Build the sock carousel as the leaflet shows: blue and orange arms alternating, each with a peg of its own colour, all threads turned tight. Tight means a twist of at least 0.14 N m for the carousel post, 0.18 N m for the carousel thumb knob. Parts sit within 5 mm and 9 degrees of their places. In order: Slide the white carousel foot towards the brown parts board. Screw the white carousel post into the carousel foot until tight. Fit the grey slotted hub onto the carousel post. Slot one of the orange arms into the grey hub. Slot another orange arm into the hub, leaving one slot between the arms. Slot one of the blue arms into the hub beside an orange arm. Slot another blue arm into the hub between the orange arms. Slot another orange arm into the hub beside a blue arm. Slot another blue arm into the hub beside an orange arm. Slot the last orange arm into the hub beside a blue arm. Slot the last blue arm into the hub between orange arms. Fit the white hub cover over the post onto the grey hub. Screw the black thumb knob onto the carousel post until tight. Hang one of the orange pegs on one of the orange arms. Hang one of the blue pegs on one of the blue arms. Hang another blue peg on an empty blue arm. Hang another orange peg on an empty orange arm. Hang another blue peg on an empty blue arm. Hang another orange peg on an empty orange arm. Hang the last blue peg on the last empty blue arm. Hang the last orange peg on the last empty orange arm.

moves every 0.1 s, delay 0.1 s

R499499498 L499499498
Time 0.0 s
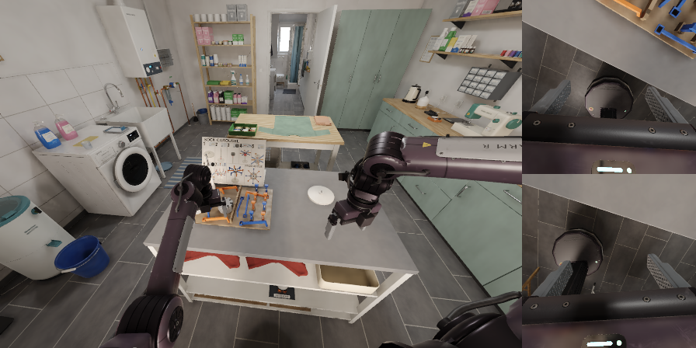C538 R565614326500600500596500526110e612517275 L450636356500600500596500527110e447603268 E485538

B501499498
B504498491
B508495482
B512493474
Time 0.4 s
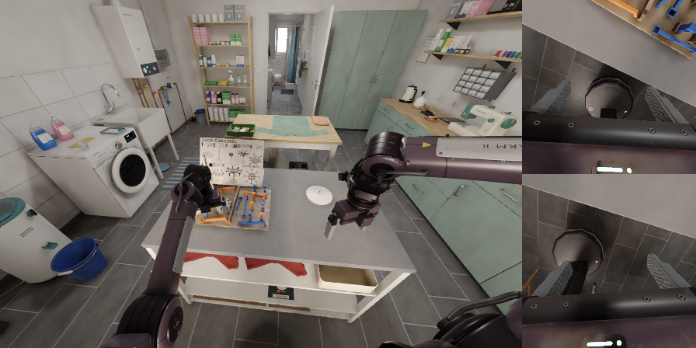C537 R565614326500600500596500526110e612517276 L450635356500600500596500527110e447603268 E485538

B515490466
B518488458
B521485451
R501499498 B524484445
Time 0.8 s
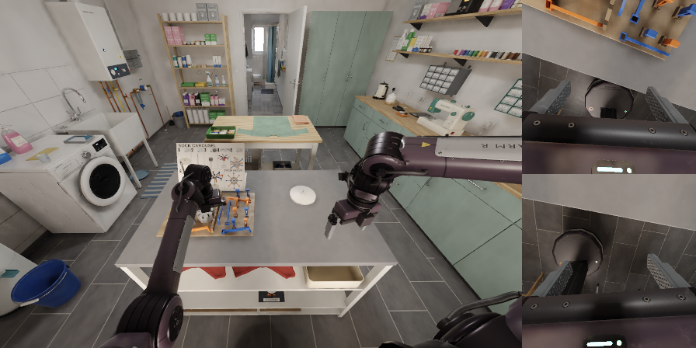C537 R565614326500600500596500526110e612517275 L450636356500600500596500527110e448603268 E485538

B527482439
B529480433
B531478428
B532477425
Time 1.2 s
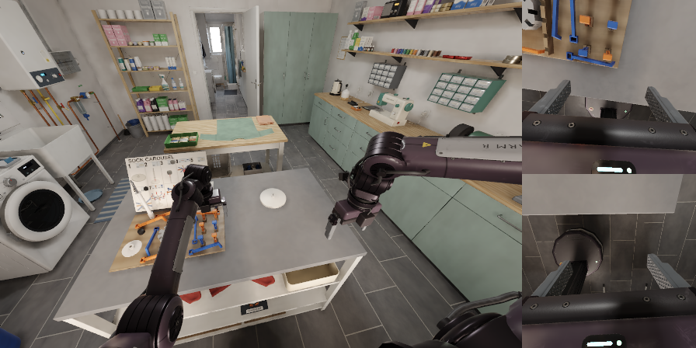C537 R565614326500600500596500526110e610517276 L450636356500600500596500527110e446603265 E485538

B533477423
B533476421
B534476420
B534476420
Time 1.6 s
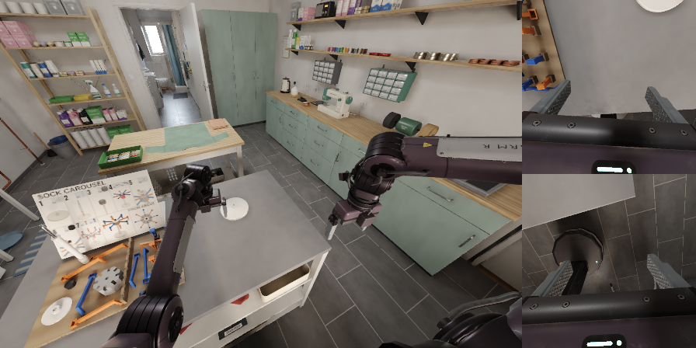C538 R565614326500600500596500526110e610517275 L450636356500600500596500527110e445603263 E485538

B533476421
B533476423
B532478426
B530479430
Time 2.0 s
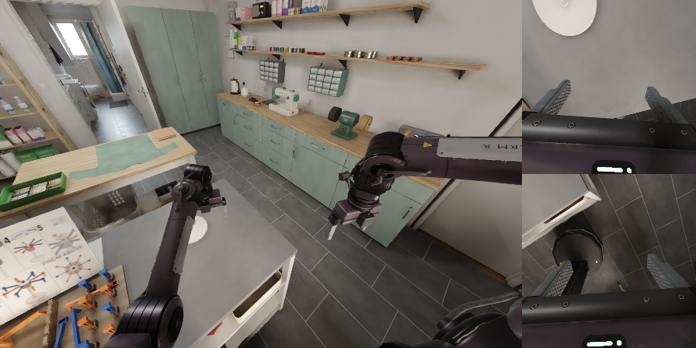C538 R565614326500600500596500526110e610517275 L450636356500600500596500527110e445603264 E485538

B528481435
B525482440
B523484446
B520486453
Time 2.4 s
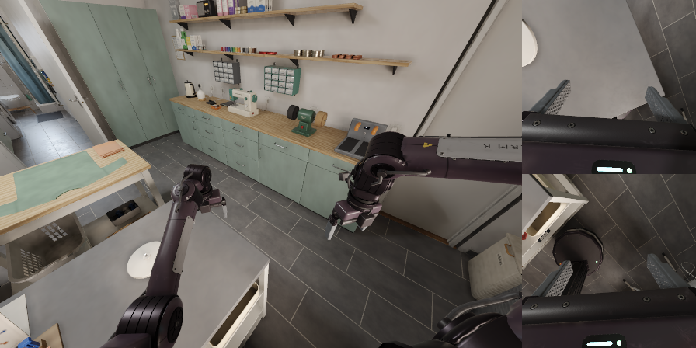C538 R565614326500600500596500526110e610517275 L450636355500600500596501527110e445603264 E485538

B517489460
B514491468
B511494477
B507496485
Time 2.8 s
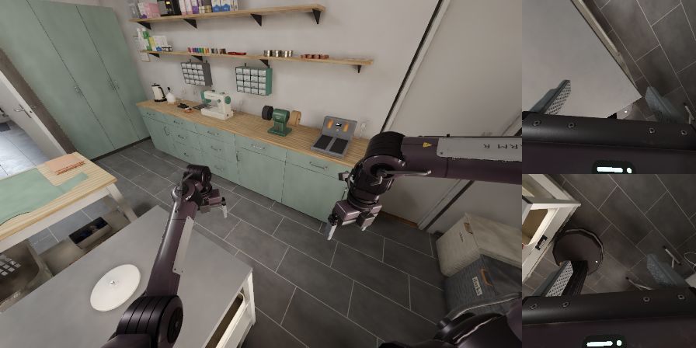C538 R564614326500600500596500526110e611517274 L449636355499600500596501527110e446603267 E485538

B503498493
hold
hold
L499499498500500500500
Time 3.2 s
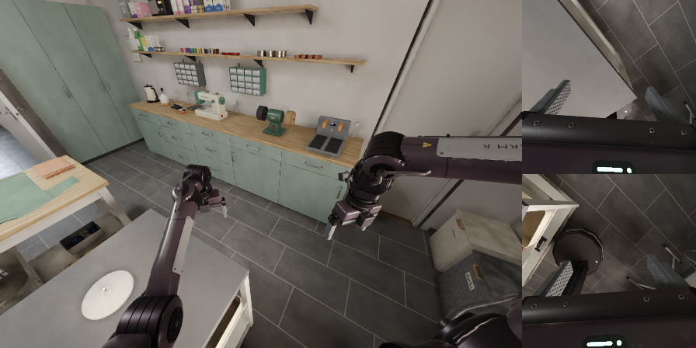C538 R564614326500600500596500526110e612517274 L449635356499600500596501527110e447603268 E485538

hold
Le502494505
hold
Le503494505
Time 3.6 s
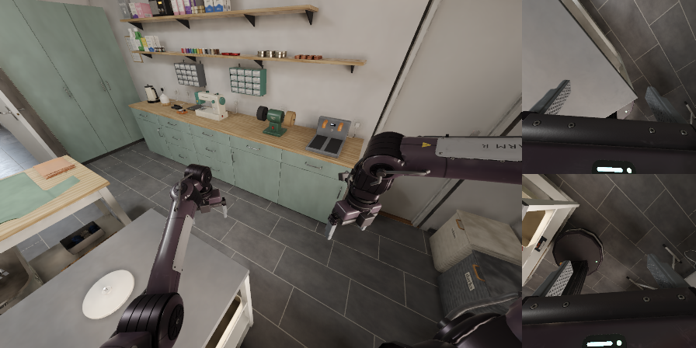C538 R565614326500600500596500526110e612517275 L449636356499600500596501527110e447603268 E485538

hold
hold
hold
hold
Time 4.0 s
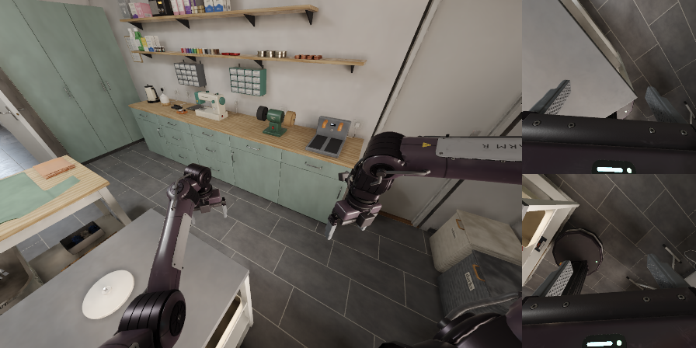C537 R565614326500600500596500526110e612517275 L449636356499600500596501527110e448602269 E485538

R501487501506500499500
R504475505512500498500
R514472514518501498500
R524475523523502497500e513504469
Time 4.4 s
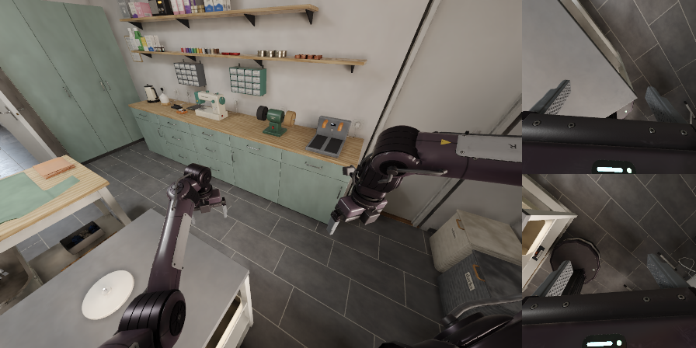C538 R568606330502599517597494525110e617520266 L450636356499600500596501527110e449602269 E485538

R531480529524502497500e506492466
R538487535524503497500e504495469
R537494534521504497500e504501478
R527497524514503498500
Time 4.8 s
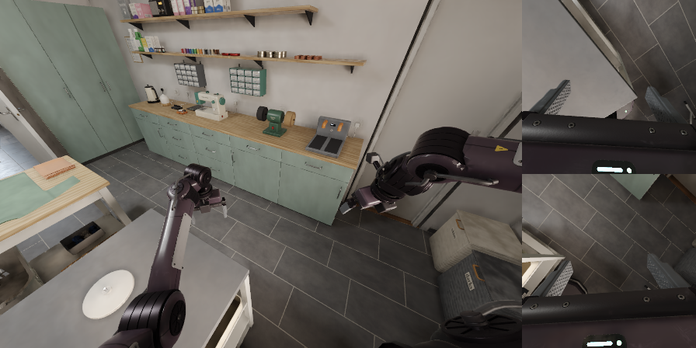C537 R581600343507589546597483518110e619518255 L449636356499600500596501527110e448602270 E485538

R515498514509501499500
R506498505
hold
hold
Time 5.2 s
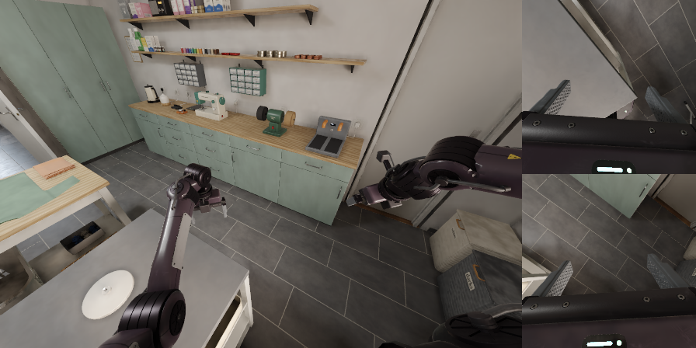C538 R587600349509583555597480514110e619518250 L449636356499600500596501527110e448602269 E485538

hold
hold
hold
R499499497
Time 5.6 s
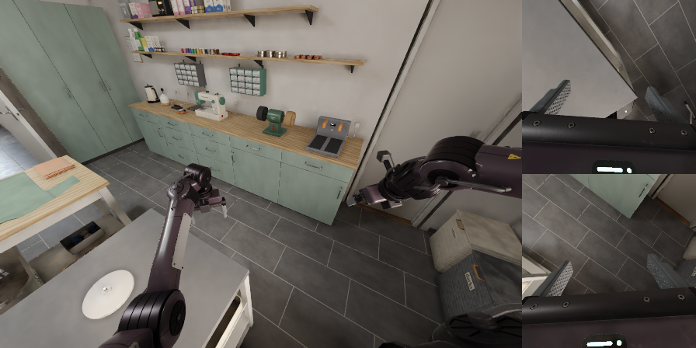C537 R587600349509583555597480514110e619518250 L449636356499600500596501527110e448602269 E485538

hold
hold
hold
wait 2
E511502
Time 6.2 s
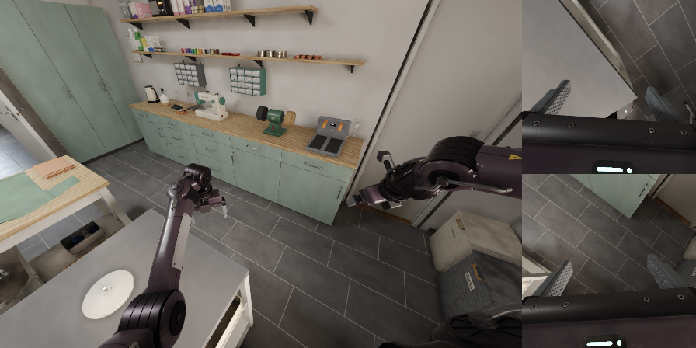C537 R587600348509583555597480514110e619518250 L449636356499600500596501527110e448602269 E485538

E534505
E564510
E595514
E622518
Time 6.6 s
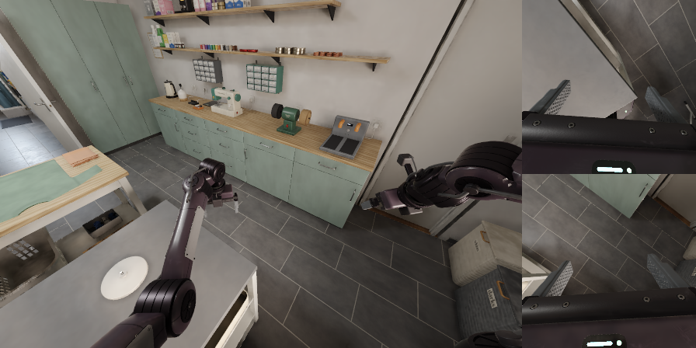C539 R601599337515583554598480502110e621518235 L466635361499600500599501515110e454601276 E492539

E642521
E652523
E652523
E643522
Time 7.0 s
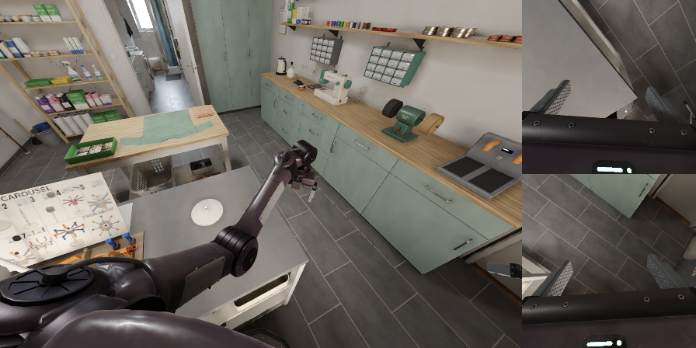C543 R645597264542583537583480448110e607516168 L546633359499600500591501458110e489599294 E525544

E625519
E598515
E565510
hold
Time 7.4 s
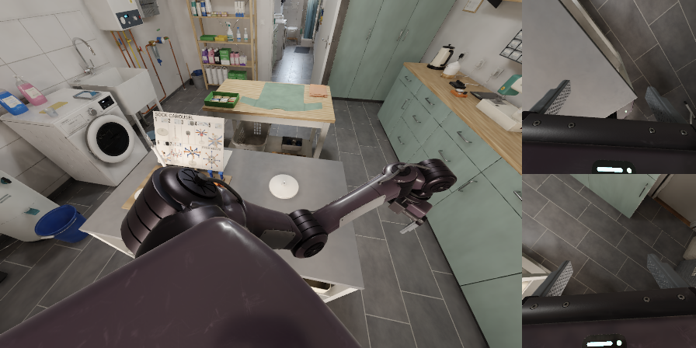C548 R642595180555583508541480411110e557514121 L610631314499600501554501416110e527597291 E558549

hold
hold
hold
hold
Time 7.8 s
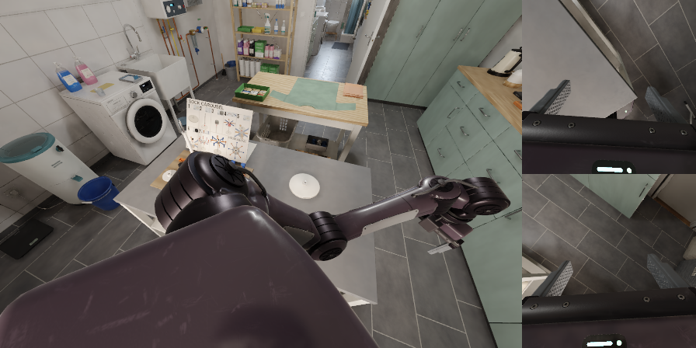C549 R635595164556583501531480407110e544513115 L619631301499600501543501410110e534597287 E565550

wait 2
L499499500
L501498501501501499500
L505495504503502497500
L510492507505504494500
L515489509507506492500
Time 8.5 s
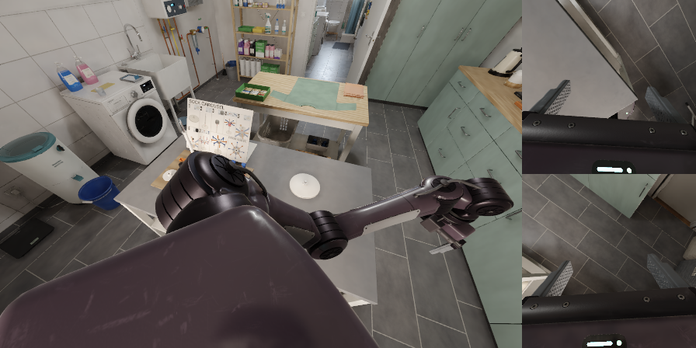C549 R635595164556583501531480407110e544513115 L621630302501600503542502409110e534597288 E565550

L519486510509508491500
L522484510511509490500
L524482511512511488500
L526480511513514488500
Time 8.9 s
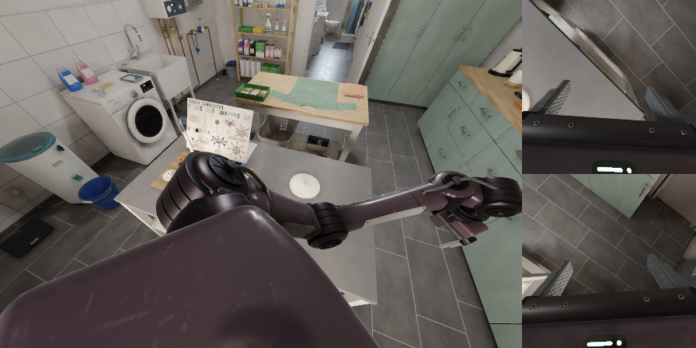C549 R635595164556583501531480407110e544513115 L630625305516598516532510406110e535594294 E565550

L527480510515516488500
L525482509516518489500
L523485508516519490500e503483526
L520489508516521492500e503480528
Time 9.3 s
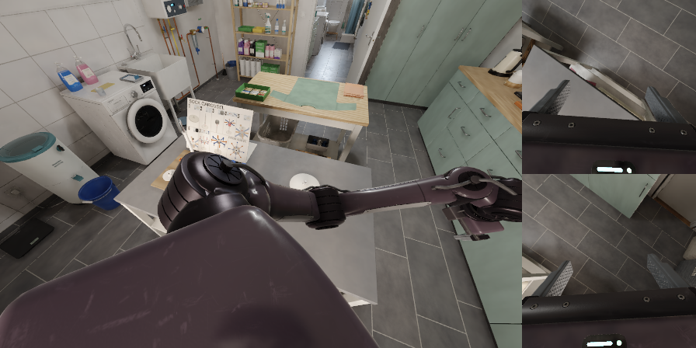C549 R635595164556583501531480407110e544513115 L644616310541586531509531405110e536588306 E565550

L515496509515522495500e500480528
L510503511515522498500e498480527
L503509516514522501500e497478527
L495517521513521505500e495478527
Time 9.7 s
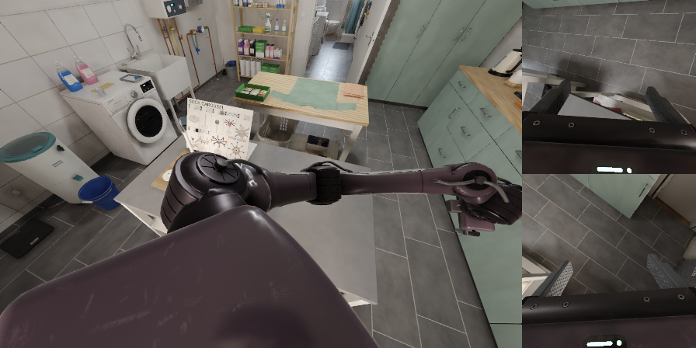C549 R635595164556583501531480407110e544513115 L650616314556575534480553417110e535580319 E565550

L487523527511520508500e494477526
L478529534510518511500e491477526
L469532542508516514500e489477525
L460534547506513516500e488478523
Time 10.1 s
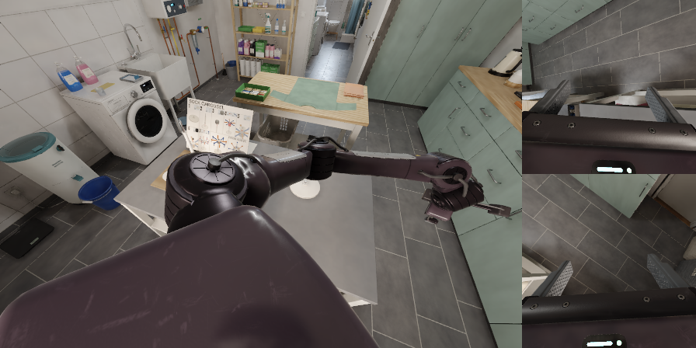C549 R635595164556583501531480407110e544513115 L644627327555577531451560437110e530570332 E565550

L451533552504510517500e487479521
L443531554501507518500e485479520
L437528555500504519500e486479517
L433524553498502519500e487483514
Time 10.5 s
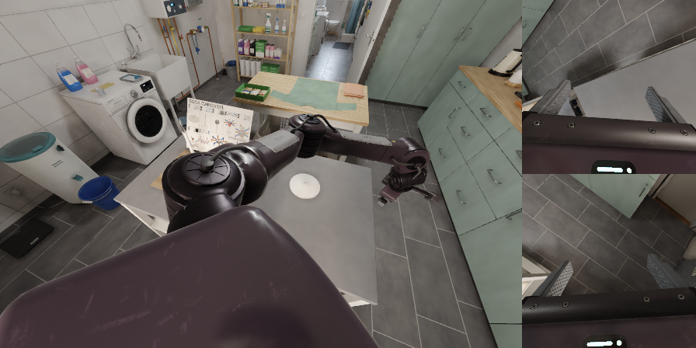C549 R635595164556583501531480407110e544513115 L622642351537588528428547449110e522560341 E565550

L431519550497499517500e484485514
L431514545496497516500e484487512
L433510539495496515500e487488509
L437507533495495513500e488488507
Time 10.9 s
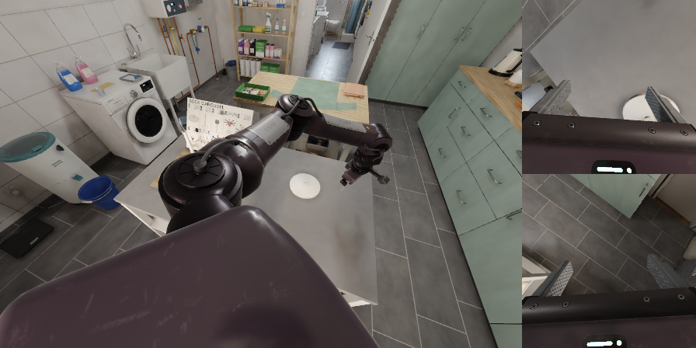C549 R635595164556583501531480407110e544513115 L596649370515596525420527446110e516555347 E565550

L442505527495494511500e488490506
L448503521495494510500e492495505
L456501515496495508500e492496504
L466499511497496506500e494496502
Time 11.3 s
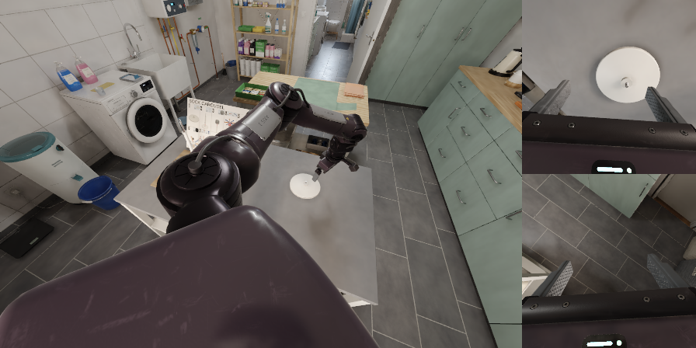C549 R635595164556583501531480407110e544513114 L570652383496598517422508438110e509550350 E565550

L474500507498497504500e497498502
L483500504499498503500e501498500
L492500501e503501499
Le505501499
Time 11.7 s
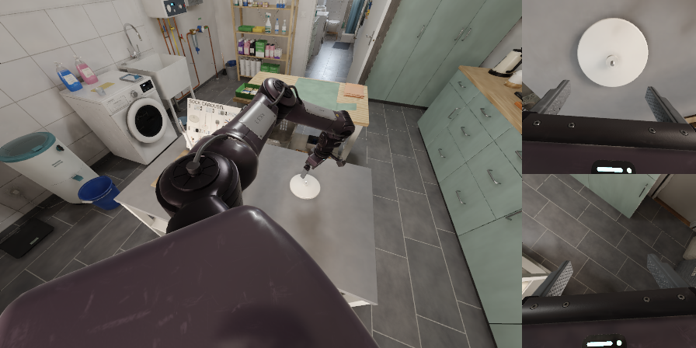C549 R636595164556583501531480407110e544513114 L559653386489598513424500435110e506549352 E565550

hold
hold
L499499499
hold
hold
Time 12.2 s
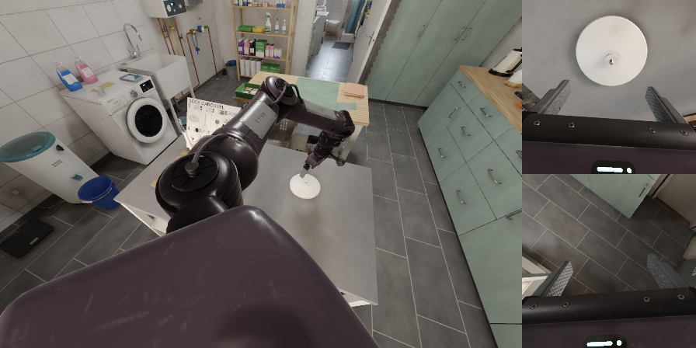C549 R636595164556583501531480407110e544513114 L558652387488598514424500435110e506548352 E565550

L499498499
hold
hold
L498500499499500500460
L498506499499500500460
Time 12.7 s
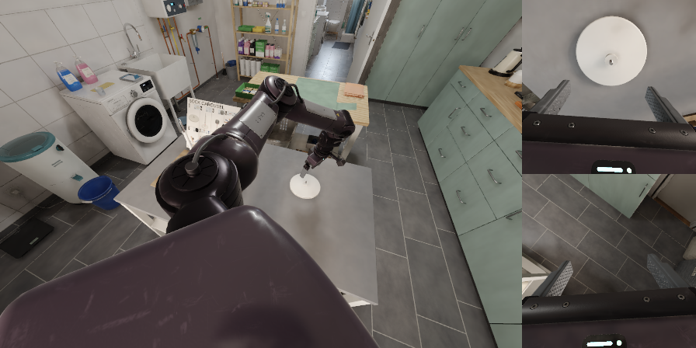C549 R636595164556583501531480407110e544513115 L559652387488598514424500435110e506548352 E565550

L499514499500500500460
L499522499
L498525499
L498520499500500500460
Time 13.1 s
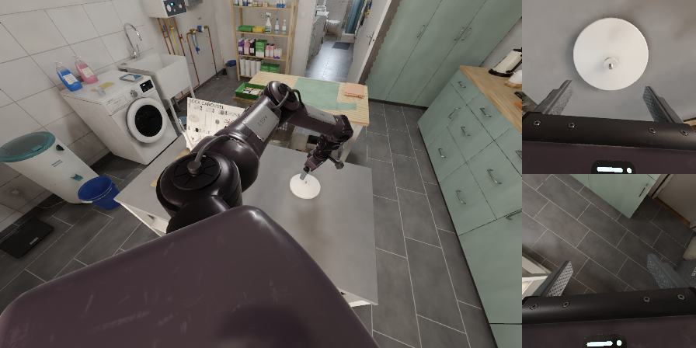C549 R636595164556583501531480407110e544513115 L558660386488598513424499434089e509553350 E565550

L499512499500500500460
L499505499500500499460
L499501499500500499473
hold
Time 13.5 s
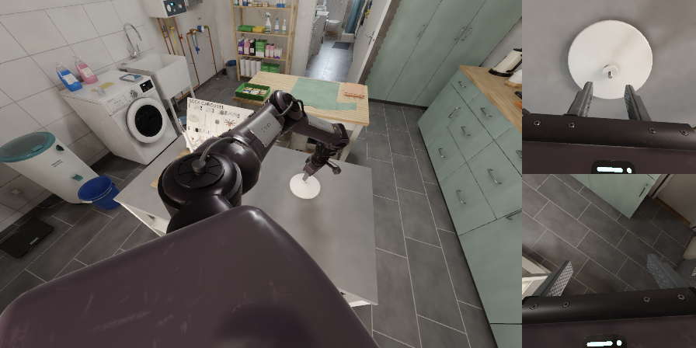C549 R635595164556583501531480407110e544513114 L558665386488599513424499435038e510555350 E565550

hold
hold
hold
L498507499
L498515499
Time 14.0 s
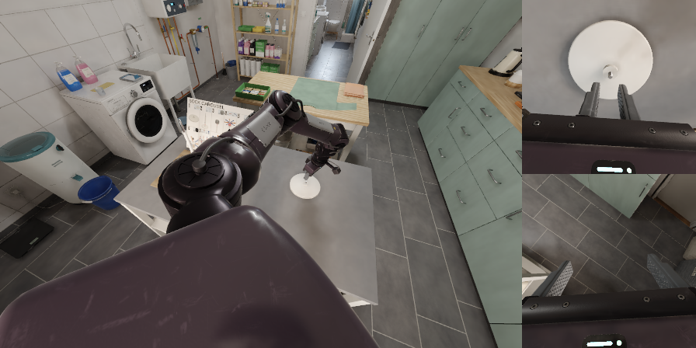C549 R636595164556583501531480407110e544513115 L558665386489599513425500434026e510555350 E565550

L498519499
L499519499
L499515499501500500500
L498509499501500500474
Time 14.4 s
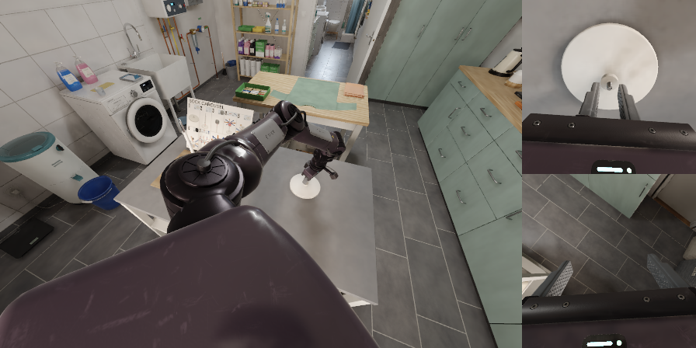C549 R635595164556583501531480407110e544513114 L558674386488598513425500434026e513562347 E565550

L499504499
hold
hold
L498499500
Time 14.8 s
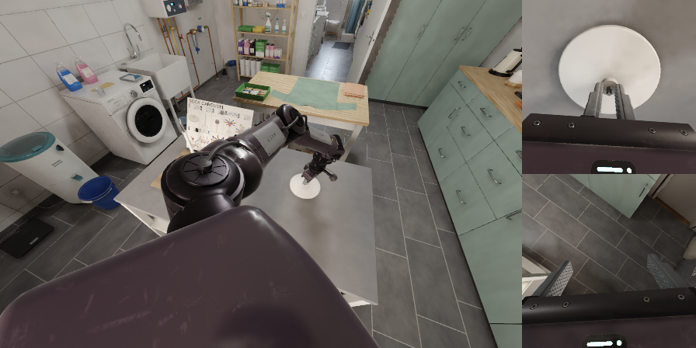C549 R635595164556583501531480407110e544513115 L558676386488598513424500434010e514563346 E565550

hold
hold
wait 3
L496497498
L494495495
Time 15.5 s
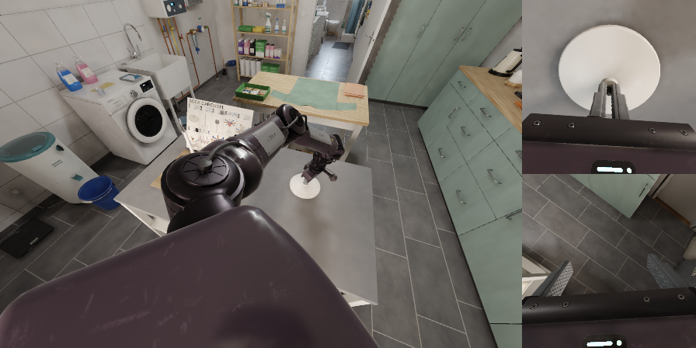C549 R635595164556583501531480407110e544513114 L558675386489598513424500434007e513562347 E565550

L488494490
L482493484
L478493480
L478493480
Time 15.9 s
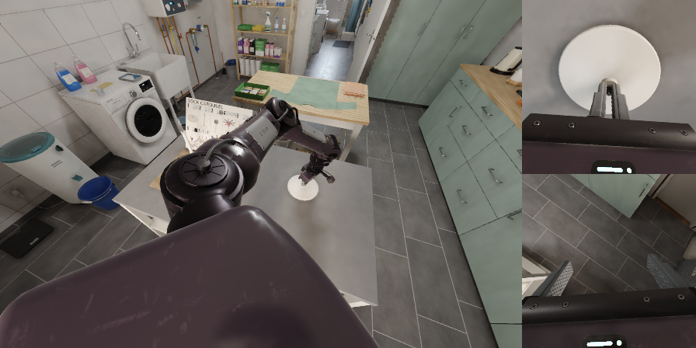C550 R635594163556583501531480407110e542513113 L553675381489599513424500434007e506560348 E565550

L480493481
L483493482
L484493482
L484493482
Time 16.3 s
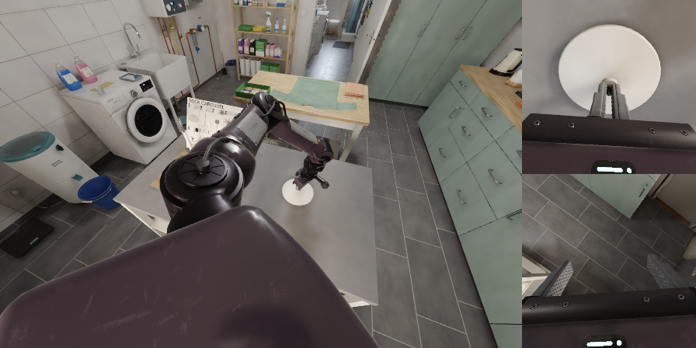C550 R635594163556583501531480407110e543513114 L545675374489598514424501435007e497558353 E565550

L483492482e490493503
L483492482
L483492482
L485492483
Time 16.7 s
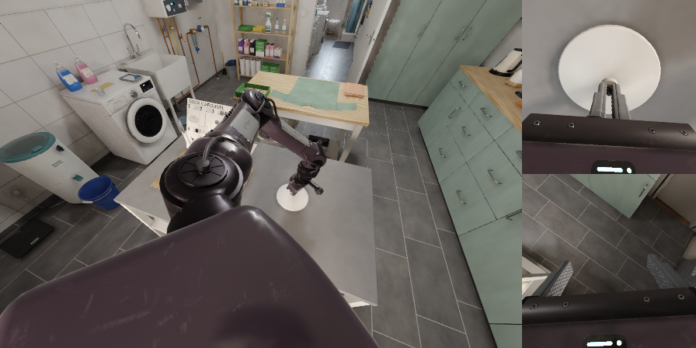C550 R635595163556583501531480407110e544513114 L538677367489598513425500434007e491557354 E565550

L485492483
L485493484
L486492484
L485492483
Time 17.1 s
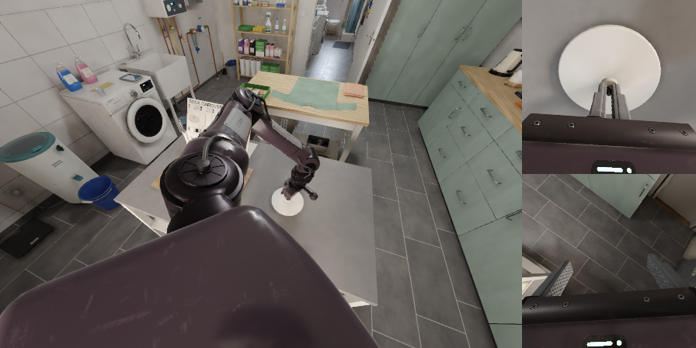C550 R635595163556583501531480407110e544513114 L531676361489599513425500434007e485556355 E565550

L484493483
L484493483
L484492483
L484492483
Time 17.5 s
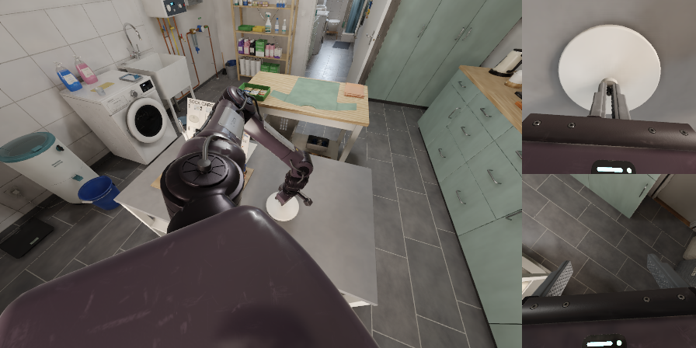C550 R635595163556583501531480407110e544513114 L525676355489599513425500434007e481556355 E565550

L485493483
L485493483
L484492483
L484492483
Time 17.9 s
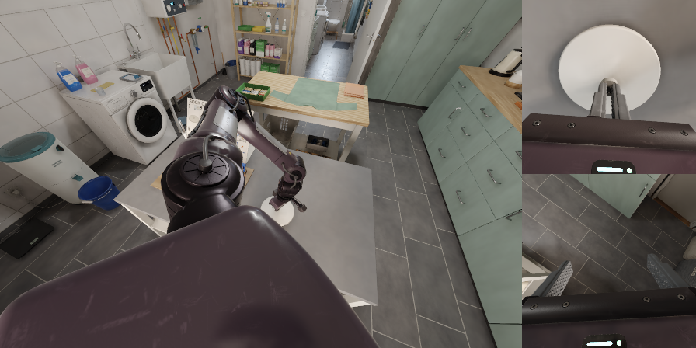C550 R636595163556583501531480407110e544513114 L518676348489599513425500434007e475555355 E565550

L484493483
L484493484
L486493485
L488493487
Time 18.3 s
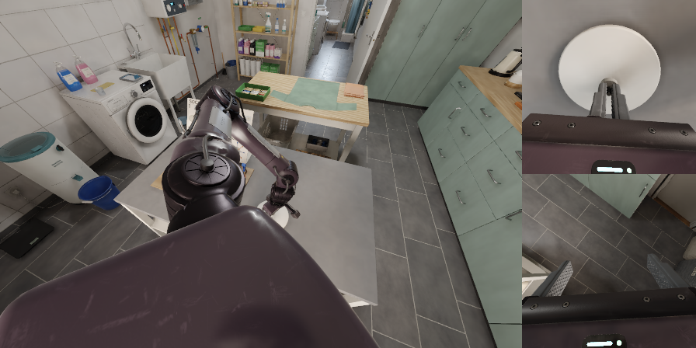C550 R636595163556583501531480407110e545513114 L511676342489599513425500434007e470555355 E565550

L492493490
L495494494
L502496499
L505498503500500500519
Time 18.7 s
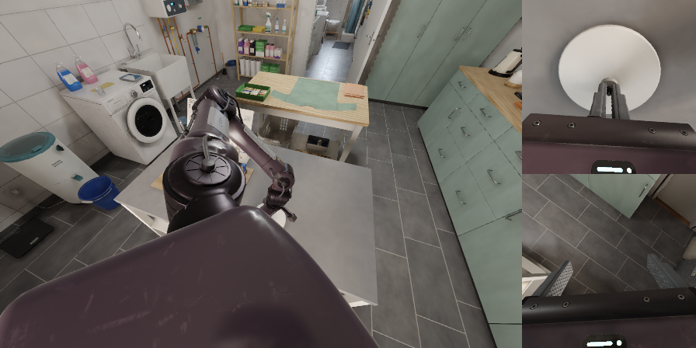C550 R636595164556583501531480407110e545514114 L509677340489599513425500434007e468555355 E565550

L506498503
hold
hold
L499500501500500501500
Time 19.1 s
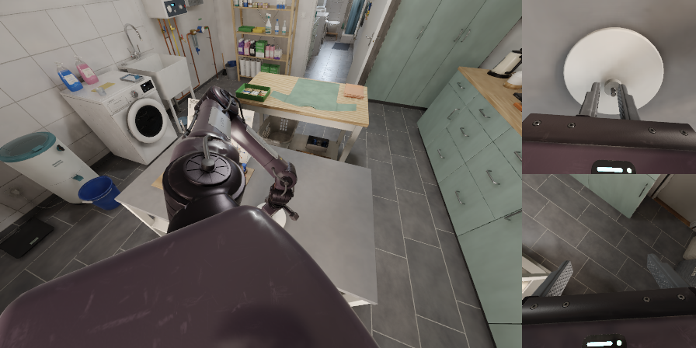C549 R636596164556583501531480407110e546514115 L511676341489599513425500434026e470555356 E565550

hold
hold
hold
hold
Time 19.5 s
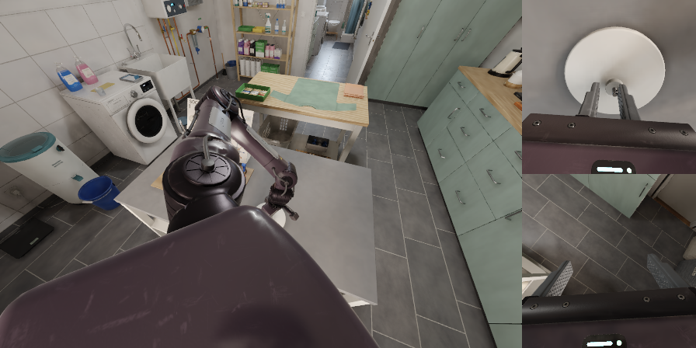C549 R636596164556583501531480407110e545514115 L510676341488598513425500434026e470555356 E565550

hold
hold
hold
L499488499
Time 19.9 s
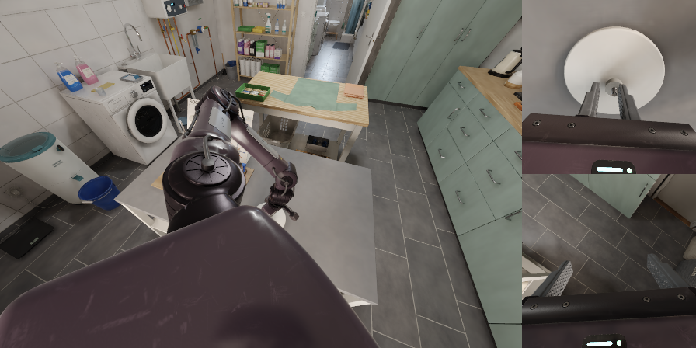C549 R636596164556583501531480407110e545514115 L510676341488598513425499434026e470556356 E565550

L498476499
L498464500
L499458500
L500466500
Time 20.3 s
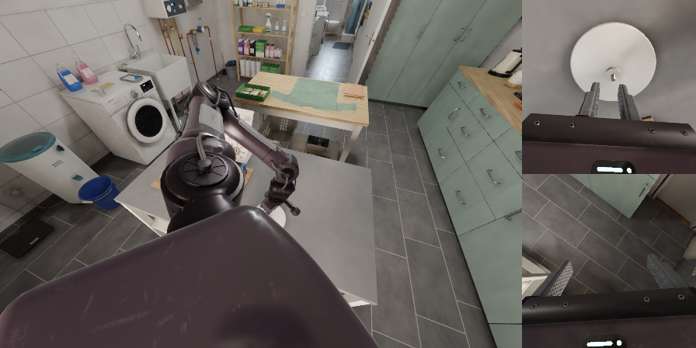C549 R636596164556583501531480407110e545514115 L510664341488598513425500434026e464552355 E565550

L499479500
L499490500
hold
hold
